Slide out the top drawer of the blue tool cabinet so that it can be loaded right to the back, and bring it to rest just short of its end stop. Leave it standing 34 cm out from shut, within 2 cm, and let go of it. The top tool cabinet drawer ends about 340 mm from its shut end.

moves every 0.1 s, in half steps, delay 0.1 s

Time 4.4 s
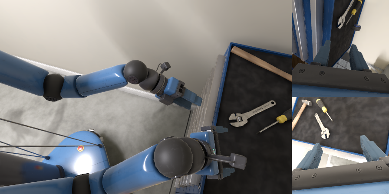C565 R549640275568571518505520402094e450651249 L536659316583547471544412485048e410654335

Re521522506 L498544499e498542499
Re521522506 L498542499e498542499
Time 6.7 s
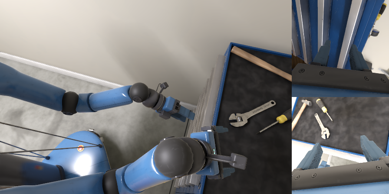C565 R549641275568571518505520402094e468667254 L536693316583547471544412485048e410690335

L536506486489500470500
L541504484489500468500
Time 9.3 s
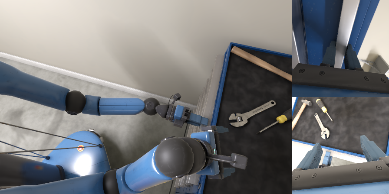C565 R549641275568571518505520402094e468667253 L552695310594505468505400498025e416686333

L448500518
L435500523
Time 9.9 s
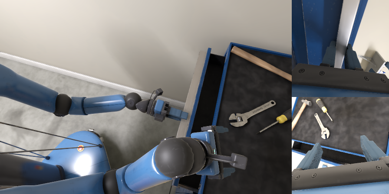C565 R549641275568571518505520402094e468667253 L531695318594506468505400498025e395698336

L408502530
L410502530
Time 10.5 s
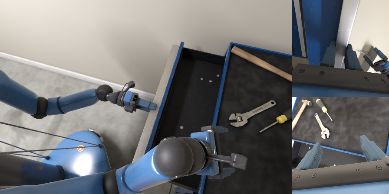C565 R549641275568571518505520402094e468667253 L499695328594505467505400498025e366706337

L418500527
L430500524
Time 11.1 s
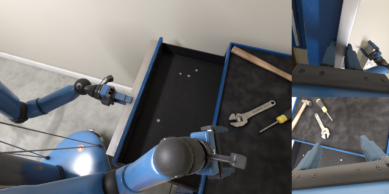C565 R549641275568571518505520402094e468667253 L476695336594505467504400499025e345705331

L490500503
hold
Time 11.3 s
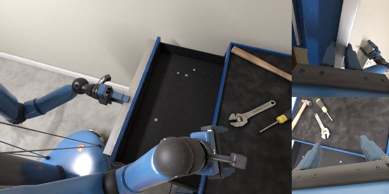C565 R549641275568571518505520402094e468667253 L473695337594505467504400499025e344704330

hold
hold
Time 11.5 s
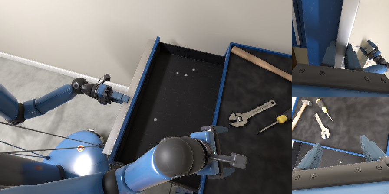C565 R549641275568571518505520402094e468667253 L473695337594505467504400499025e343704330

hold
hold
L500500500502498505537
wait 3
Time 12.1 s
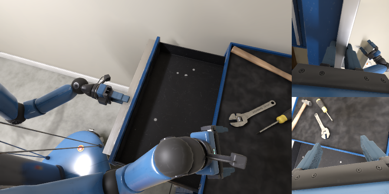C565 R549641275568571518505520402094e468667253 L473695337594505467504400499025e343704330

hold
hold
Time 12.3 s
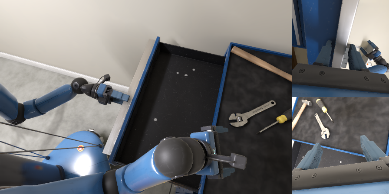C565 R549641275568571518505520402094e468667253 L473695337594506468506400498049e343704330

hold
L499500502500500500500
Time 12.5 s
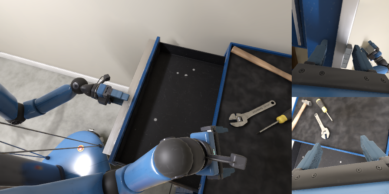C565 R549641275568571518505520402094e468667253 L473695337594507468506400498062e343704330

L490500503
L475498507500500504500
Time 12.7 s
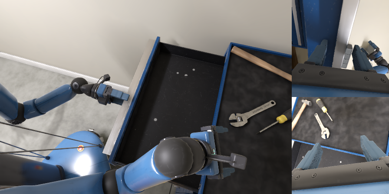C565 R549641275568571518505520402094e468667253 L473695337594507468506400498062e343704330

L462494513504500510500
L450492517507500520500
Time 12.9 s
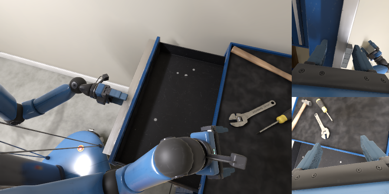C565 R549641275568571518505520402094e468667253 L471695338594508468508400498062e342704329

L443486518508500527500
L445482519511500532500
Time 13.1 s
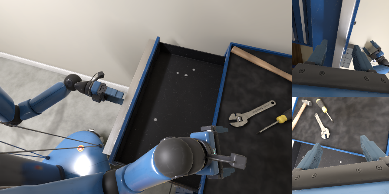C565 R549641275568571518505520402094e468667253 L465694340593516468515401495062e339703327

L455484516513502533500
L467488513510500530500
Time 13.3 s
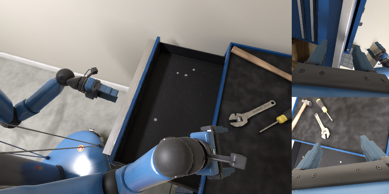C565 R549641275568571518505520402094e468667253 L459692342591528469527404491062e339703325

L480492507506500522500
hold
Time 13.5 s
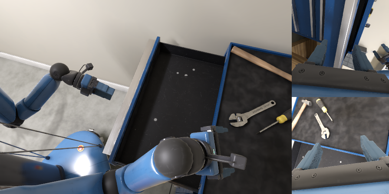C565 R549641275568571518505520402094e468667253 L455691344587540470538408487062e342704326

hold
hold
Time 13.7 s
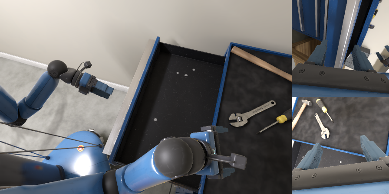C565 R549641275568571518505520402094e468667253 L454690344585544471541410486062e343704327

hold
L500500500
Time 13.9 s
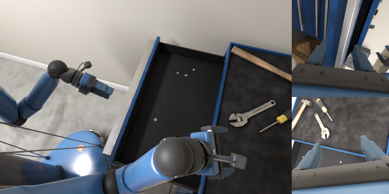C565 R549641275568571518505520402094e468667253 L454690344585544471541410486062e343704327

hold
hold
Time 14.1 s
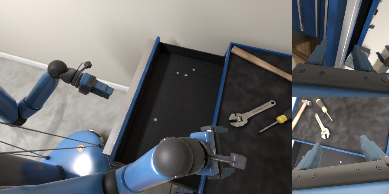C565 R549641275568571518505520402094e468667253 L454690344585544471541410486062e344704327

hold
hold
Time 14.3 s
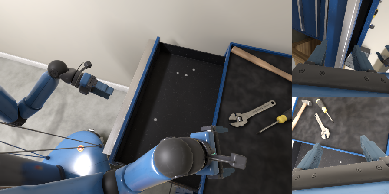C565 R549641275568571518505520402094e468667253 L454690344585544471541410486062e343704327

hold
hold
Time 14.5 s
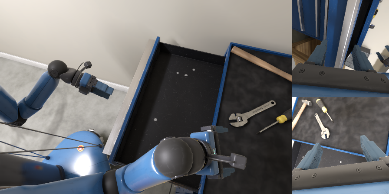C565 R549641275568571518505520402094e468667253 L454690344585544471541410486062e343704327

done
